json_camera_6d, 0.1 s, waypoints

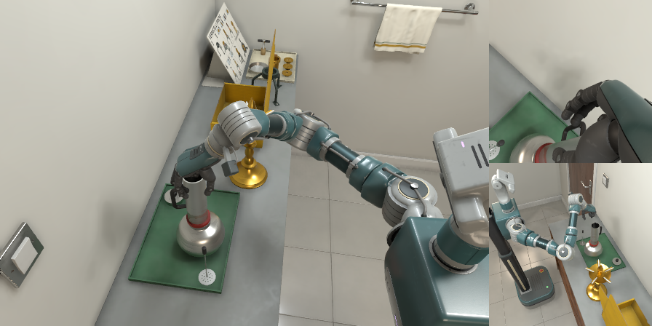R -117 68 838, -2 70 71, -100 1 -3, 36, tips 15 20 125, 24 70 126, 6 71 126, -9 40 66, -22 39 59. Base. Camera 992, 3 -71 -71
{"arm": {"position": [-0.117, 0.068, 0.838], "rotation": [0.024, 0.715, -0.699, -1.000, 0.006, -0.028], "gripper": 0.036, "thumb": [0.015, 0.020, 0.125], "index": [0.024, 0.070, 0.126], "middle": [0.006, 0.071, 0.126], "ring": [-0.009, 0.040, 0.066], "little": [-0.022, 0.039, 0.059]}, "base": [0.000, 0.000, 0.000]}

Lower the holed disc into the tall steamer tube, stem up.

{"arm": {"position": [-0.110, 0.124, 0.845], "rotation": [0.027, 0.707, -0.707, -1.000, 0.016, -0.021], "gripper": 0.031, "thumb": [0.015, 0.027, 0.124], "index": [0.024, 0.067, 0.125], "middle": [0.006, 0.067, 0.125], "ring": [-0.010, 0.040, 0.066], "little": [-0.022, 0.039, 0.059]}, "base": [0.000, 0.000, 0.000]}
